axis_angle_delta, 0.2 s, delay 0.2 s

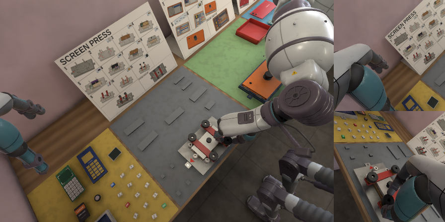R 429 204 81, -1 0 -100, 81 58 0, 12, tips 22 36 153, 23 82 154, 9 55 79. L 703 582 326, 0 0 -100, -95 30 0, 119, tips 21 14 152, 30 -130 154, 6 -130 154. Camera 395 442 648, 41 -26 -88, -68 -72 -10

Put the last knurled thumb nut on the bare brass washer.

right position: 0.0 0.0 0.0; gripper: 1.2; thumb: 0.0 -0.1 0.0; index: 0.0 0.1 0.0; middle: 0.0 -0.1 0.0
left position: 0.0 0.0 0.0; thumb: 0.0 0.0 0.0; index: 0.0 0.0 0.0; middle: 0.0 0.0 0.0
